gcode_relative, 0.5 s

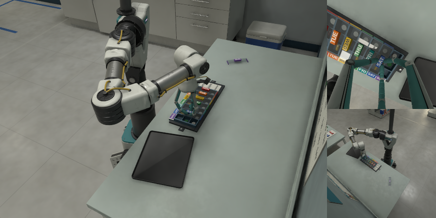R 345 -280 886, 3 2 -100, -28 -96 -2, 14, tips 0 -16 198, 10 7 198, -9 7 198. Base. Camera 502 -1172 1744, -22 70 -68, 97 24 -7

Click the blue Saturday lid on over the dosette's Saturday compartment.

G91 G1 X0.3 Y0.0 Z17.1 A0.1 B0.1 C0.0 S18.7
M100 (thumb) 0.0 -6.7 0.8
M100 (index) 5.3 3.4 0.5
M100 (middle) -5.7 4.2 0.3
M100 (base) -0.3 0.1 0.0
